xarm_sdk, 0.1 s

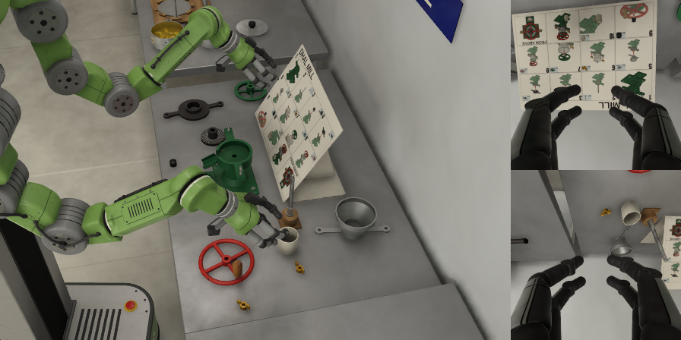R 629 -158 253, 68 18 -71, -26 97 0, 34, tips 18 -25 147, 18 24 147, -18 24 147, -18 -24 147. L 625 397 278, 70 6 -71, -9 100 0, 44, tips 18 30 147, 18 -30 146, -18 -30 146, -18 30 146. Base. Camera 573 -1000 1290, 1 70 -71, 100 0 1
right.set_servo_cartesian([628.7, -158.1, 253.0, -179.8, 44.7, -164.9])
right.set_gripper_position(227)
right.move_thumb(18.4, -25.2, 146.7)
right.move_index(18.4, 24.5, 146.6)
right.move_middle(-18.4, 24.5, 146.6)
right.move_ring(-18.4, -24.4, 146.6)
left.set_servo_cartesian([624.8, 397.2, 277.7, -179.9, 44.6, -174.8])
left.set_gripper_position(294)
left.move_thumb(18.4, 29.7, 146.6)
left.move_index(18.4, -29.9, 146.3)
left.move_middle(-18.4, -29.9, 146.3)
left.move_ring(-18.4, 29.6, 146.4)
base.move(0.0, 0.0, 0.0)

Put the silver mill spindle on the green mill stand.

right.set_servo_cartesian([628.8, -158.2, 252.9, -179.9, 44.7, -164.9])
right.set_gripper_position(229)
right.move_thumb(18.4, -25.3, 146.8)
right.move_index(18.4, 25.3, 147.1)
right.move_middle(-18.4, 25.3, 147.1)
right.move_ring(-18.4, -25.3, 147.1)
left.set_servo_cartesian([624.7, 397.1, 277.7, -179.9, 44.6, -174.8])
left.set_gripper_position(296)
left.move_thumb(18.4, 29.9, 147.0)
left.move_index(18.4, -30.1, 145.8)
left.move_middle(-18.4, -30.1, 145.8)
left.move_ring(-18.4, 29.2, 146.8)
base.move(-2.0, -14.2, 3.5)
